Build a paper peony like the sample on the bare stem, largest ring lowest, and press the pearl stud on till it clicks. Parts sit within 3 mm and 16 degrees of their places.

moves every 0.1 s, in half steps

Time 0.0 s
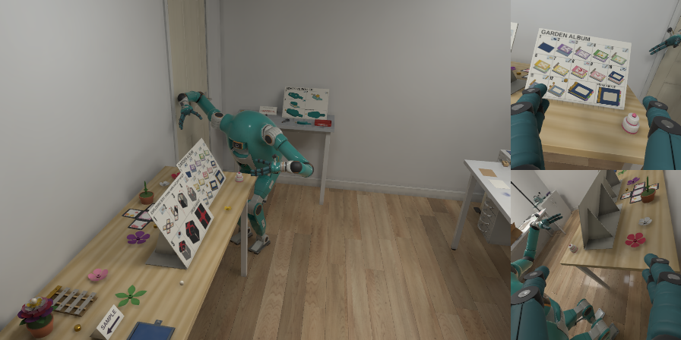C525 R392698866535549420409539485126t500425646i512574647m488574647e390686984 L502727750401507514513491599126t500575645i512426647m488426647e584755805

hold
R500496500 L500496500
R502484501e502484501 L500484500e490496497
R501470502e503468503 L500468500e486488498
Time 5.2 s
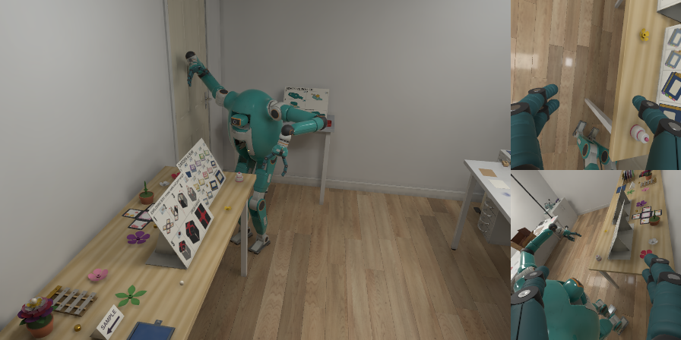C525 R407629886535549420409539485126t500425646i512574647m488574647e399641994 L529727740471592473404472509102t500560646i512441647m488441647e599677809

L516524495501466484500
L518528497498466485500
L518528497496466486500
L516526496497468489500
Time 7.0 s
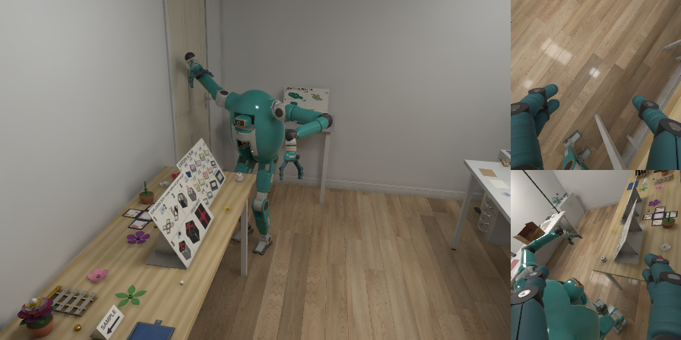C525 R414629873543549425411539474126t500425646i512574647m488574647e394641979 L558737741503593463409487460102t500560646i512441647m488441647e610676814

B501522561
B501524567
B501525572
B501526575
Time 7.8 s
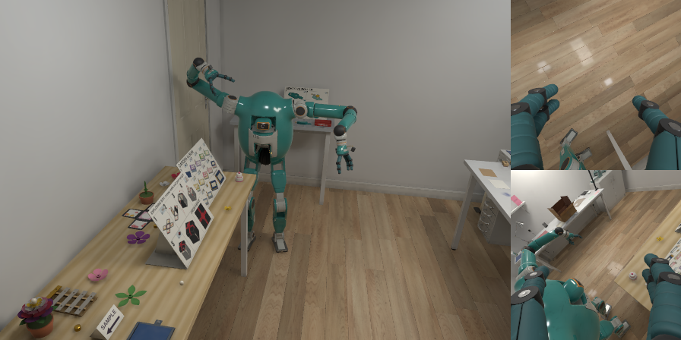C525 R455629830572549451431539439126t500425646i512574647m488574647e391641917 L642737773518593468435487425102t500560646i512441647m488441647e657676861

B501524570
B501522565
B501520559
B501518550
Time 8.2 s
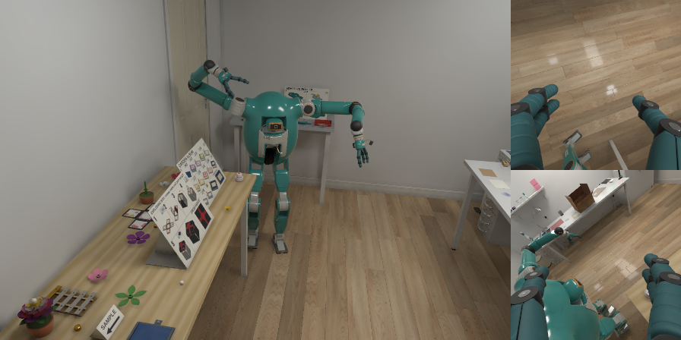C525 R479629817580549466445539426126t500425646i512574647m488574647e399641890 L674737799524593472451487414102t500560646i512441647m488441647e671676889

B501515541
B501511532
B501507522
B500504512
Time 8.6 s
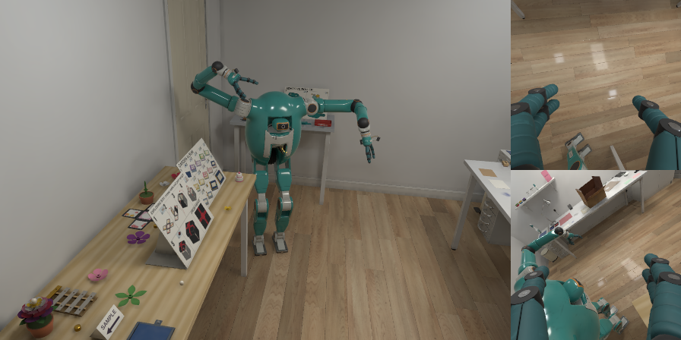C525 R492629813583550475453539421126t500425646i512574647m488574647e405641877 L688737815527593475461487409102t500560646i512441647m488441647e676676904

B502502502
B506504495
B513508490
B520512485
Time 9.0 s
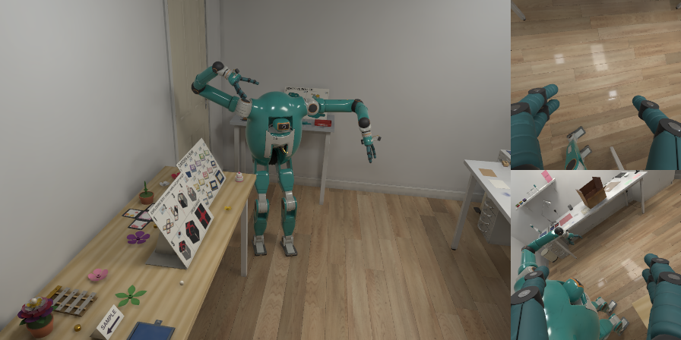C525 R493629812583549474452539421126t500425646i512574647m488574647e407641876 L689737812527593474460487409102t500560646i512441647m488441647e678676901

R506500495502500501500 B527516481
B533520476
B538523472
R503500497 B543526468
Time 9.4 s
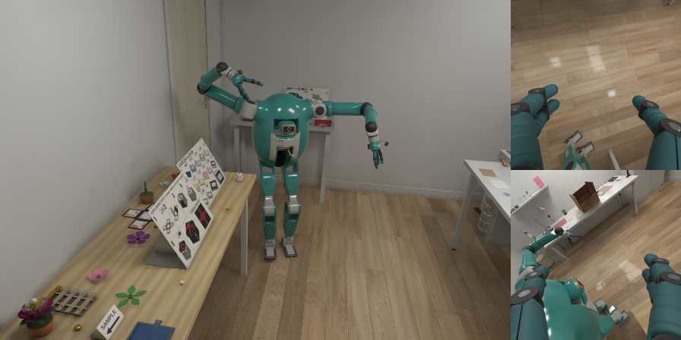C525 R499629803581549468447539425126t500425646i512574647m488574647e417641873 L694737789525593473453487412102t500560646i512441647m488441647e690676878

B548528464
B552530461
B555532459
B557533458
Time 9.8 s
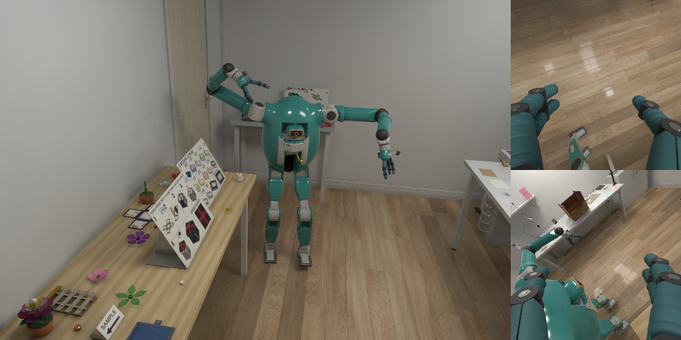C525 R507629787577549459438539432126t500425646i512574647m488574647e434641867 L699737751522593470443487419102t500560646i512441647m488441647e705676840

B559534457
B561535456
B560535456
B559534456
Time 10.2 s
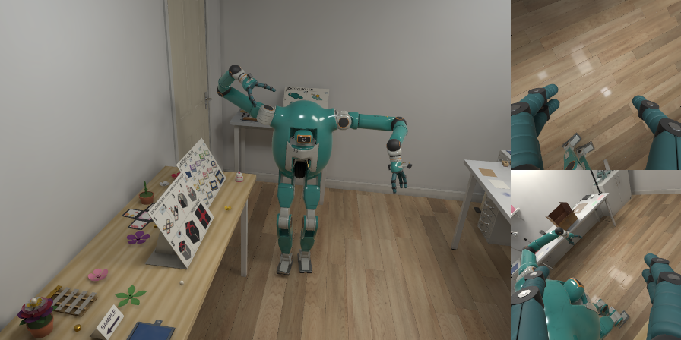C525 R513629769570550449429539441126t500425646i512574647m488574647e452641858 L698737707518593467433487427102t500560646i512441647m488441647e716676795

B558533457
B556532459
B552530461
B548528464
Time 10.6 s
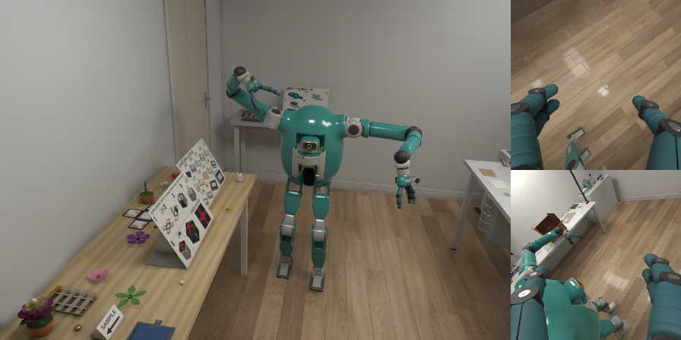C525 R516629751563550440422539451126t500425646i512574647m488574647e467641847 L692737665513593466424487436102t500560646i512441647m488441647e721676750

B544526467
B539523471
B533520475
B527516480
